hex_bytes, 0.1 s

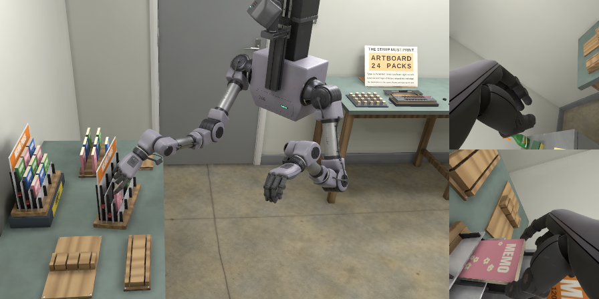R -359 1022 1456, -64 77 -1, -11 -10 -99, 47, tips 14 5 125, 24 89 126, 5 45 64, -12 42 58, -28 39 52. L 218 896 1243, -22 80 -55, 74 50 45, 14, tips 15 -32 124, 22 -62 125, 5 -61 125, -12 -62 122, -31 -63 110. Base. Camera 1189, 3 50 87, 100 -6 0

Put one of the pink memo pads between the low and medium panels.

800800800800800800ABB800800800800800800800800800800800800800800800800800800800800800D8E800800800800800800800800800800800800800800800800800800
